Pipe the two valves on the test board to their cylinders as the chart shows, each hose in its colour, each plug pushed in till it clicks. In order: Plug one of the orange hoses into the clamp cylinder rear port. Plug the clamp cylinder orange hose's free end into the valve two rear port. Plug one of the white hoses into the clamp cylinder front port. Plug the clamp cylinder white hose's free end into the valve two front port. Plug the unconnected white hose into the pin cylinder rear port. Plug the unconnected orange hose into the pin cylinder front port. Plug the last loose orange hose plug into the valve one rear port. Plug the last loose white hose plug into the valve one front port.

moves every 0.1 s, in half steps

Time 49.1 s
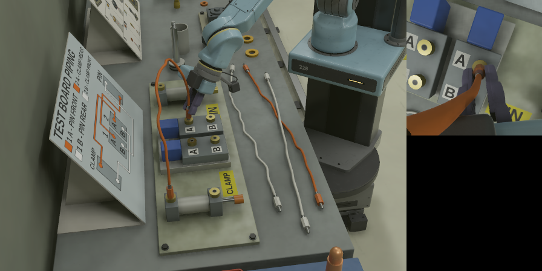C539 R485707528457585468440500580012e559634598

R500532500
R500534500
hold
hold
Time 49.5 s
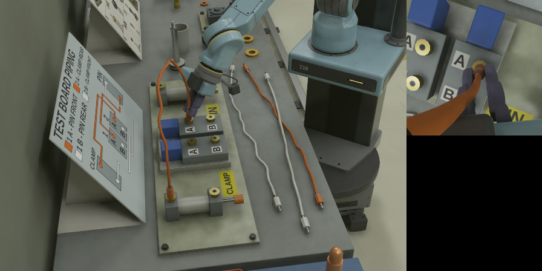C539 R485708527457584468440500580012e559634598

R500518500
R500508500
R500502502
R500498502
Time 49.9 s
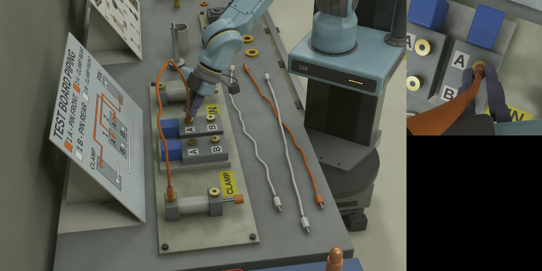C539 R485708527458585468440500580012e559634598

R500496502
hold
hold
R500500500
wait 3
R500500500500500500514
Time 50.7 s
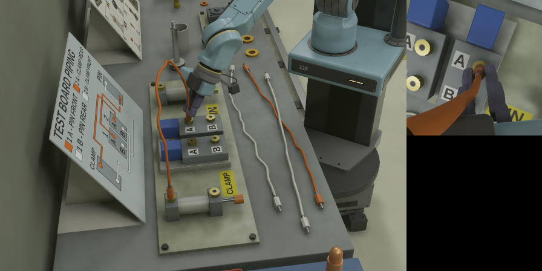C539 R485708527458585469440500580012e558635598

hold
hold
hold
R504496501
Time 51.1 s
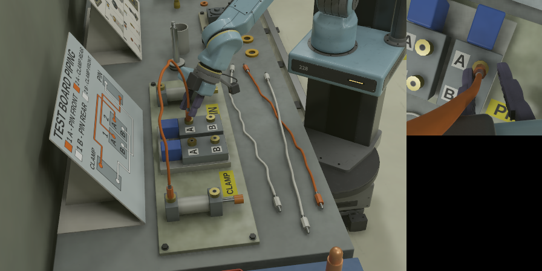C539 R485708527458585469440500580026e558635598

R513488504
R526478512500502500500
R545472528502504500500
R558470534505514493500
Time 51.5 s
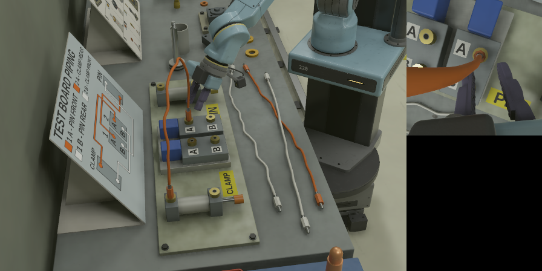C539 R491704530458586470441500581026e564629600

R560478523510532482500
R558490508514546474500
R555496492514552470500
R558496479511554466500
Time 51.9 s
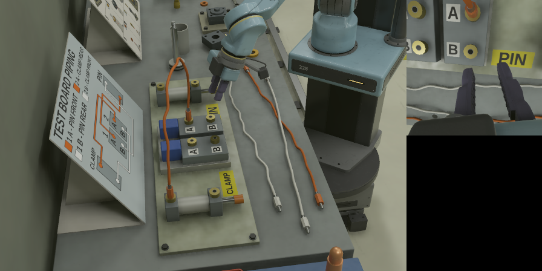C539 R503701533467594488468501595026e572629597

R564496466509554464500
R567496458505552465500
R569496447499552466500
R570498437497552466500
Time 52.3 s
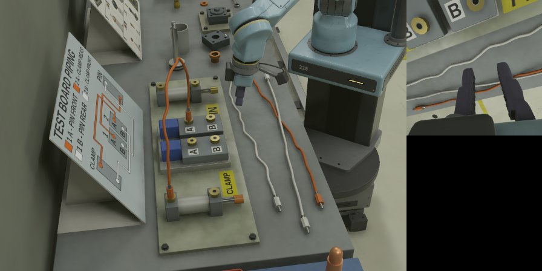C539 R517699524491600500507501600026e572639588

R566500430493552465500
R559500423489552465500
R553500419487552466500
R542502417483552468500
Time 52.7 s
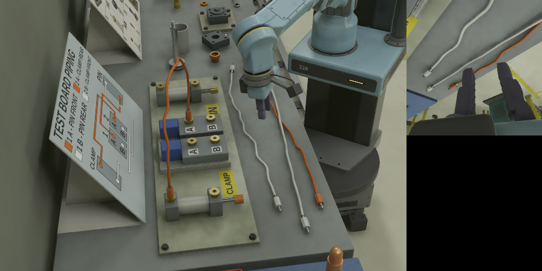C539 R530698508514599493545500589026e566653581

R532504418480550473500
R526504417478550475500
R522506416474550476500
R516510417470552476500
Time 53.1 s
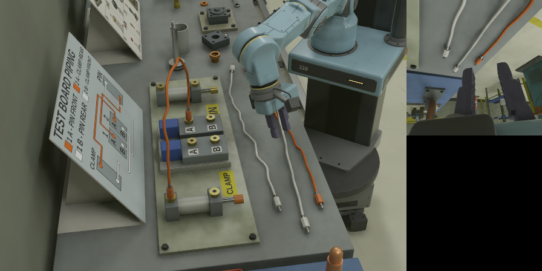C539 R536699491526592471575500566026e559669577

R514508417469550478500
R512510417469550482500
R509520424470548486500e547476493
R512518433468548491500e561464491
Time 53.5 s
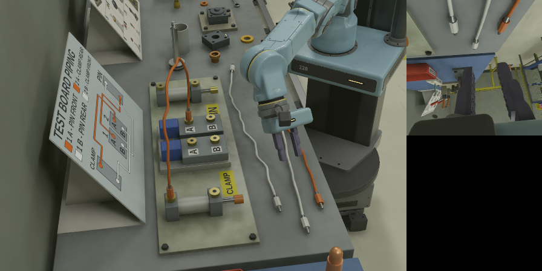C539 R539702474521579443594500535026e565666576

R511522440467546493500e563470491
R512528446467546495500
R513538452471542498500
R514548459478534501500
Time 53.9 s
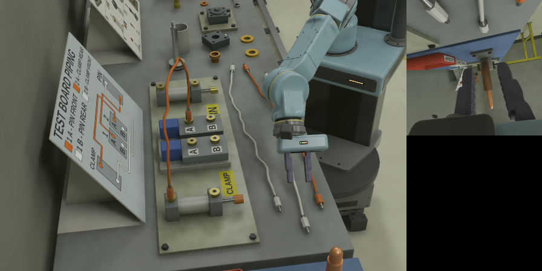C539 R542708462501564423600500502026e578663573

R510552470486522500500
R508544483492510501500
R501530492
hold
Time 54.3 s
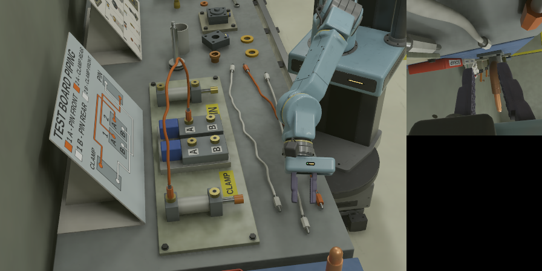C539 R544717458493559420600500492026e580668571

R500504500
hold
hold
R502506488
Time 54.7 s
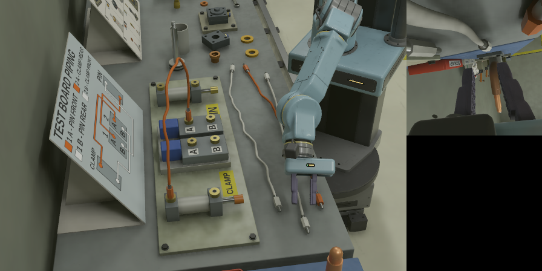C539 R544718458493559419600501492026e580668571

R504512473
R505524467
R506530471
R505532481
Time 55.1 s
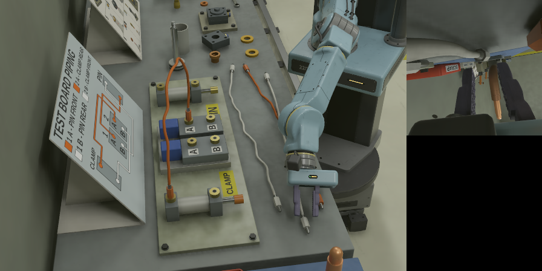C539 R545722452493559420600501492026e578682568

R503524492
R500514498
R500508500
hold
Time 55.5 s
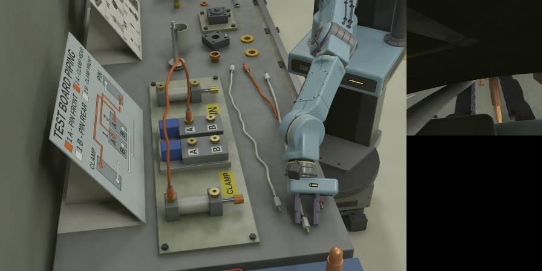C539 R545726451493559420600501492026e578686567

hold
R500502500500500500474
hold
hold
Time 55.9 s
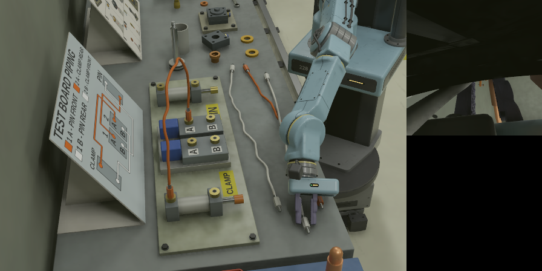C539 R545726451493559419600500492014e578686567

hold
hold
hold
hold
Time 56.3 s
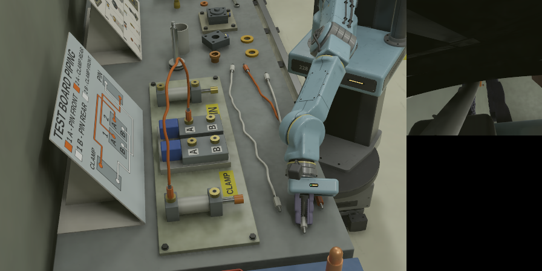C539 R545726451493559419600500492012e578686567

R498498510500496500500
R498494525500494500500
R496494543500490500500
R500494555500486500500
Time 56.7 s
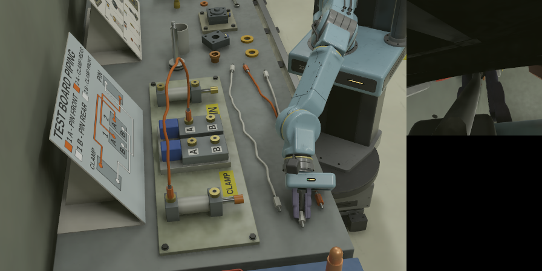C539 R544725456496559419600501496012e577675569

R499496565502482498500
R502500566502482498500e461428538
R500506557502484500500
R500508540500488500500
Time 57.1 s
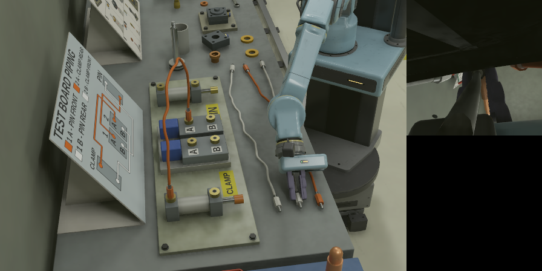C539 R545725469506559419600501508012e570659577

R499506522500492500500
hold
hold
hold
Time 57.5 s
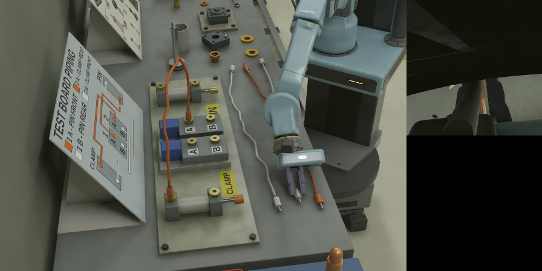C539 R545726472509559419599501512012e567656579

R500502500504500499514
R498502500510500501509
R498502498521500503500
R500502498529500504500
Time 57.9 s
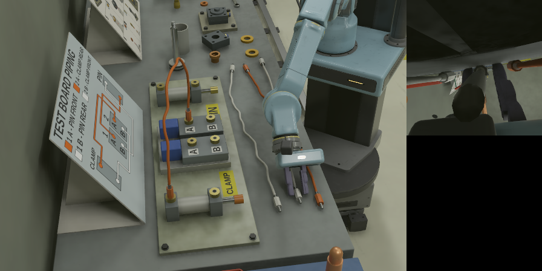C539 R544726472509565425599500512021e572658577

R500502498533502505500
R498502498533502505500
R498502498533502505500
R498502498533502503500
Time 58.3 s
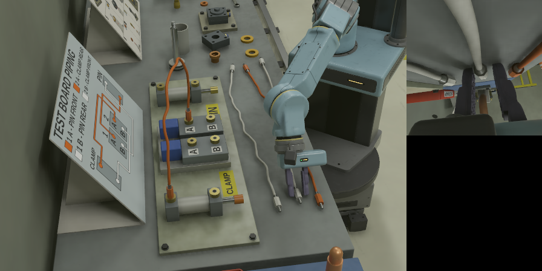C539 R544726472507582443599500512021e578667571

R500504498527500502500
R502506500519500503500
R500504502510500502500
hold
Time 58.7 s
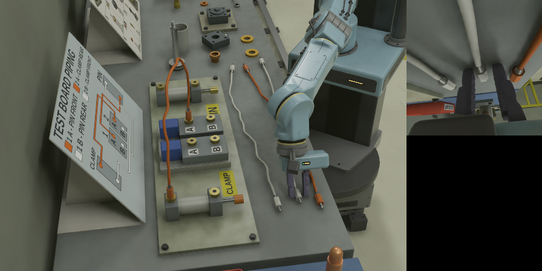C539 R544726472505590457599500512021e574679569

hold
R500504500500500500478
hold
R500502500
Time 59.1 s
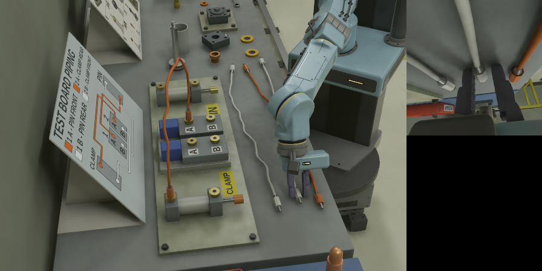C539 R545726472505590457599500512016e574680569

R496502499
hold
hold
R498500498
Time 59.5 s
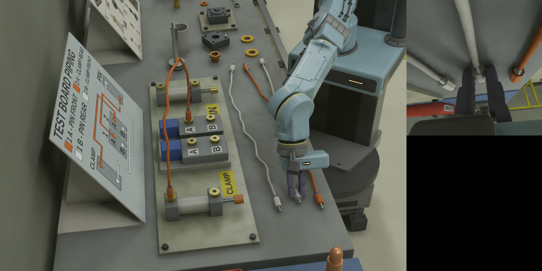C539 R544726472505590457599500512012e573680569

R498488498
R498472500498500500500
R492446503
R484430502494502499500
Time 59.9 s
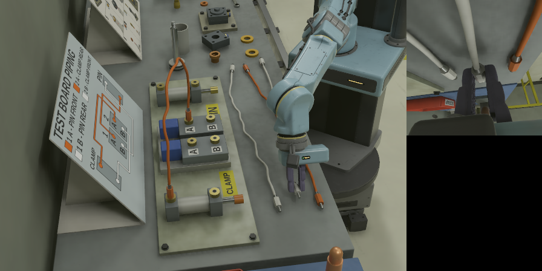C539 R544720472505590456599500512012e572679570

R459422494482506501500
R443418484469504507500
R433436484468490519500
R435456485472474530500
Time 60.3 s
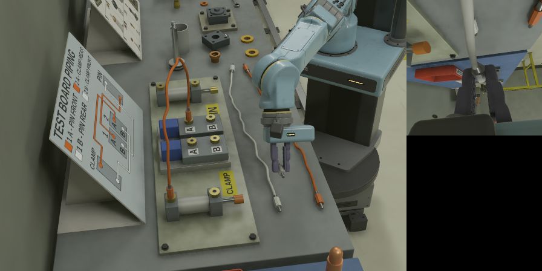C539 R532704470500581441599508511012e568670573

R441472486478466540500
R450478487482466541500
R456478486484468545500
R454482489487470546500
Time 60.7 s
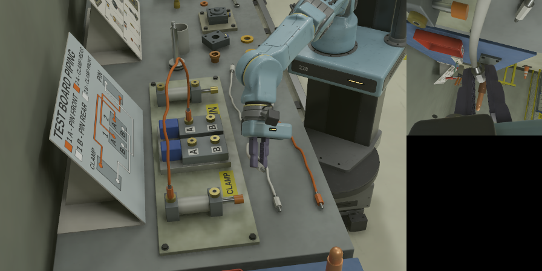C539 R521699467493570429586541532012e563670576

R462484489487470546500
R462486491489472548500
R466486491489474550500
R470486490491476552500
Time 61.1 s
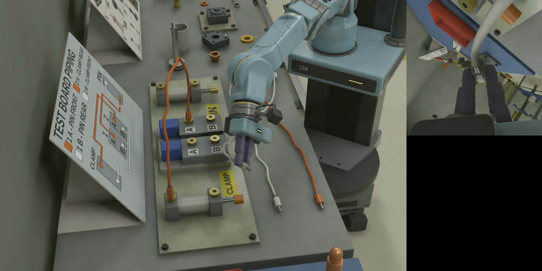C539 R513696465485559420557571542012e560669577

R471490494493480552500
R477490493495480551500
R479490493498482553500
R479494495500484555500
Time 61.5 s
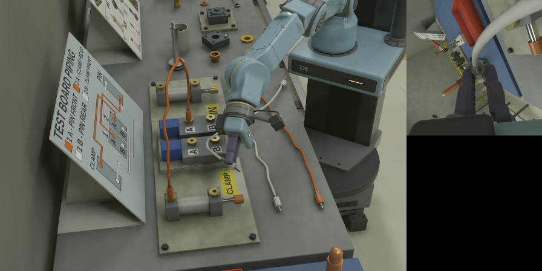C539 R507693464477548416518588545012e559668578

R483494496506484554500
R485494496512484553500
R489498494516484552500
R491500493520486552500
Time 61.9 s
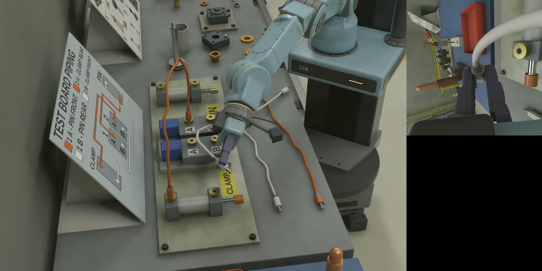C539 R504692463469543415477583551012e559669578

R491500495522486551500
R493500495521486549500
R495504495521484547500
R497506494521482547500
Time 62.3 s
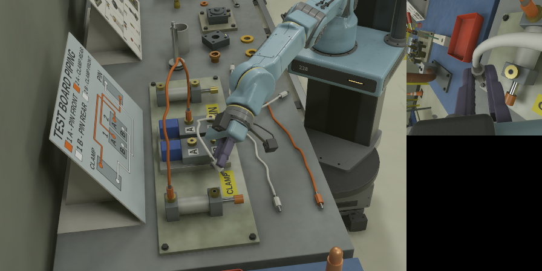C539 R502693462462544419443558558012e559675576

R497508496523480547500
R500508498523478547500
R500514498523476547500
R500514498523476545500
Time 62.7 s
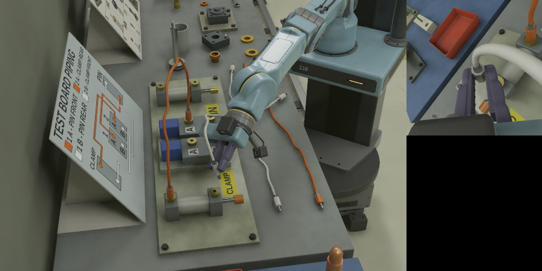C539 R502695461460543419418522553012e559678575

R498522498517482536500
R496526501512486527500
R498528502508492515500
R496526503
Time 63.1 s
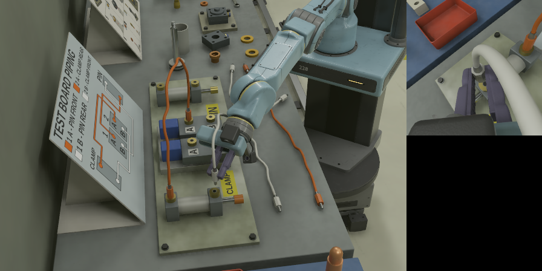C539 R501700461459543420411500545012e559679575

R498516500
hold
hold
hold
R498506500
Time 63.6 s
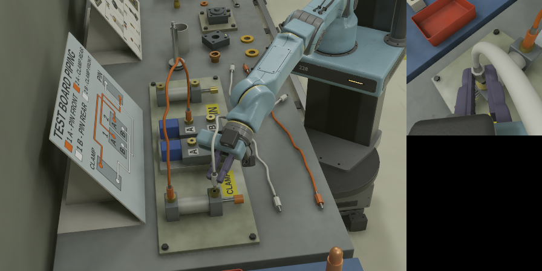C539 R501702461459543420411499545012e559679575

R498512500
R498516500
R500516500
R500520500
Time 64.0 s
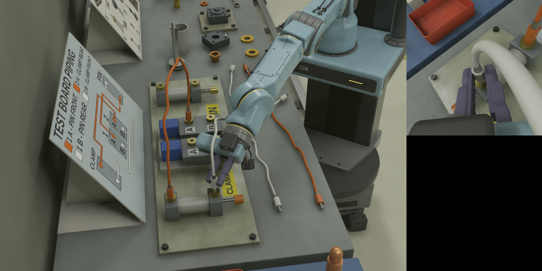C539 R500705461459543420411499545012e558680575

R500524500
R500530500
R500532500
R498534500
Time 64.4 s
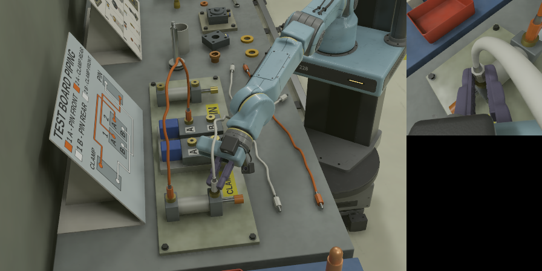C539 R500707461459542419411499545012e559680575

R498536500
hold
hold
R498520500
R500510500
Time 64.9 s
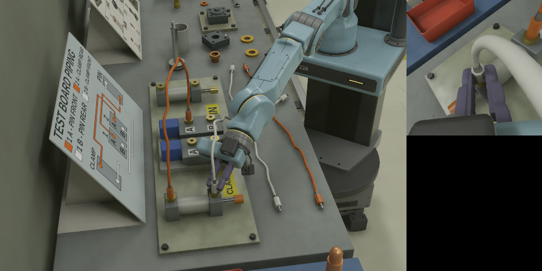C539 R500708461459542419411499545012e559680575

R500504500
R500498500
hold
hold
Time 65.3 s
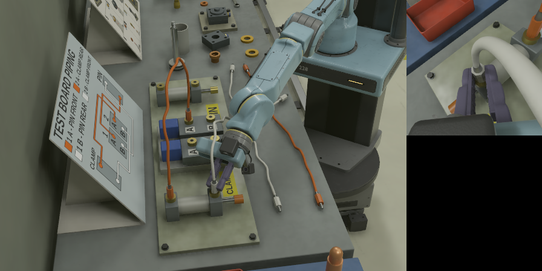C539 R500708461459543420411500545012e558681575

hold
hold
R500498500500500500514
R500498500500500500509
hold
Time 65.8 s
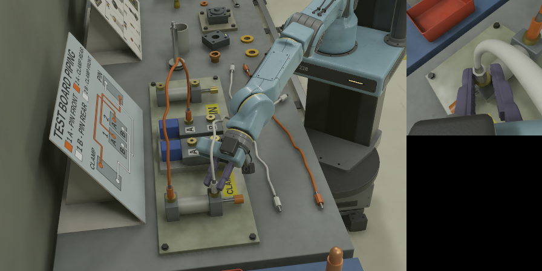C539 R500708461459543420411500545022e558681575

hold
R503500504
R509496509500500498500
R516492510497504490500
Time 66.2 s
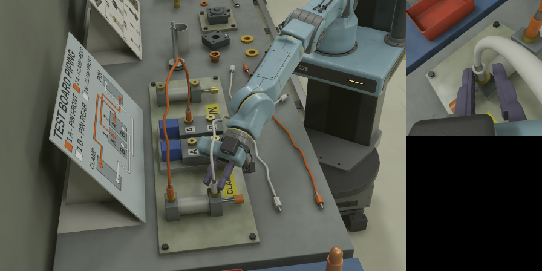C539 R501708462460544420411500545021e559677575

R513490508493512479500
R511492506489518467500
R509492507488522457500
R509488507487524453500
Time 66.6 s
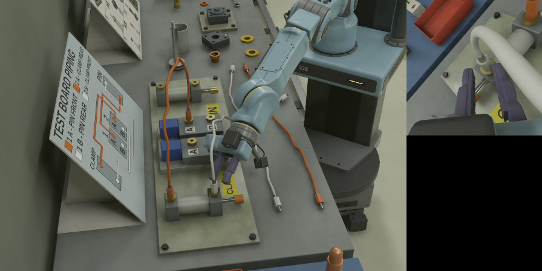C539 R504705464460547421420524555021e562671575

R511488506487524451500
R513488506485526452500
R513486508487526453500
R515486508487526453500
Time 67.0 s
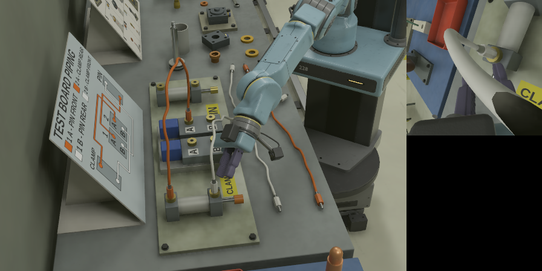C539 R507703465463553423447556564021e565668575

R518484510487528455500
R520484509489528455500
R522480509489528455500
R526478510489530455500
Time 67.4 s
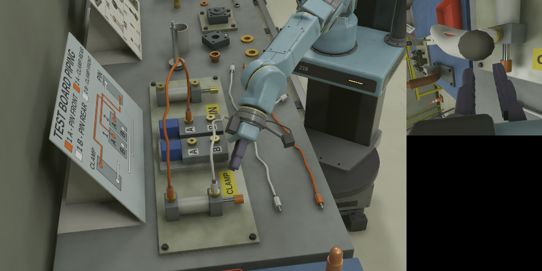C539 R511699467466558426484574565021e569664575

R538472513490528457500
R554470520501520465500
R572478534523508474500
R573488544540494482500
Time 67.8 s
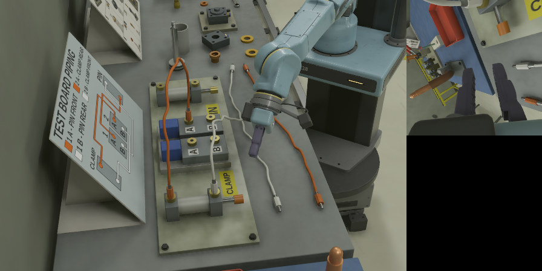C539 R522693472472568433513572568021e577655577

R559496554549484487500
R544504562551474490500
R537508571551468492500
R532512578547464491500
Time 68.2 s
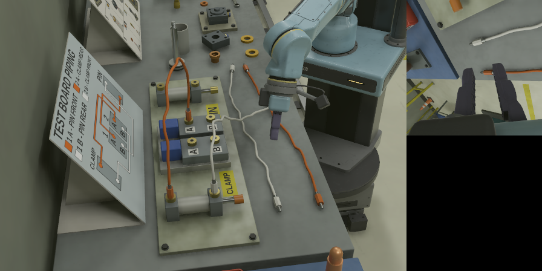C539 R533693485488590458505543590021e578651578

R529514585545462487500e497486508
R526516595546460485500e499482510
R523520600544460483500
R521522602541460480500
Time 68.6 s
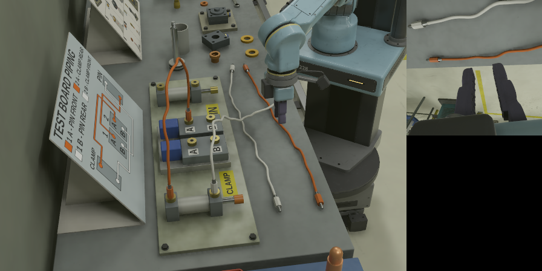C539 R540696505505599488481513597021e578646581

R520524608541460476500
R518524609538460472500
R516524611536460468500
R514526607534462467500
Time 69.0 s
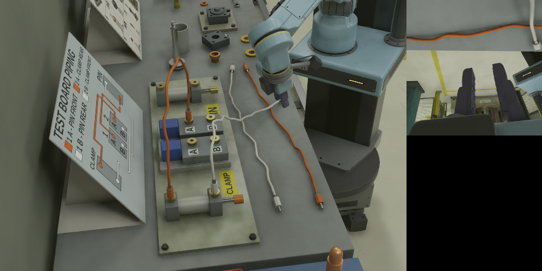C539 R544701528524595519454494588021e576641585

R511530603533462465500
R510530598531462461500
R510532594528464459500
R508538584521468463500
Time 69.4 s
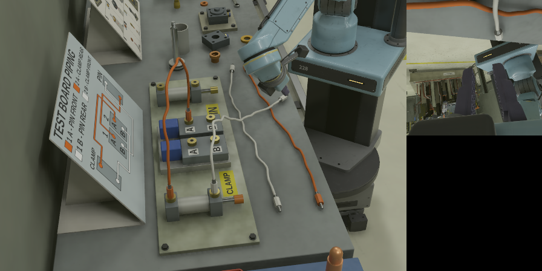C539 R547708549540579547430493571021e571640588

R506542568512476472500
R503538548506486483500
R502532526501494494500
R501522510
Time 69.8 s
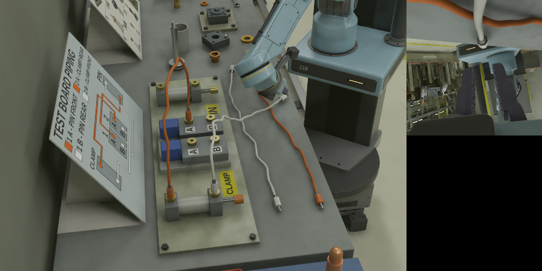C539 R548716560544571555422500563021e568640589

R501510504
hold
hold
hold
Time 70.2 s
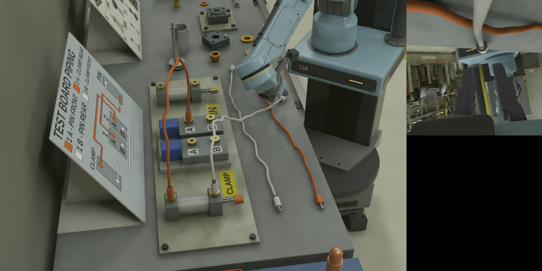C539 R548717561544571555422500562021e568640589

R503508508498498502500
R509518519494498503500e519486503
R511528523489498506500
R507534519487498510500
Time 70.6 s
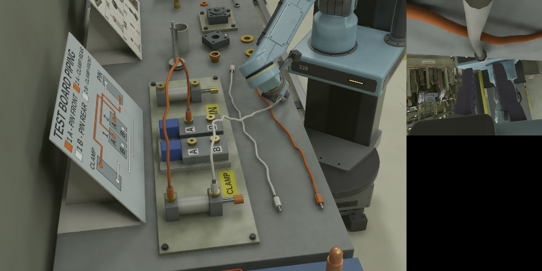C539 R549722564541575552421500561021e571638589

R504530512
R503522506496500503500
R500514502
R500506500
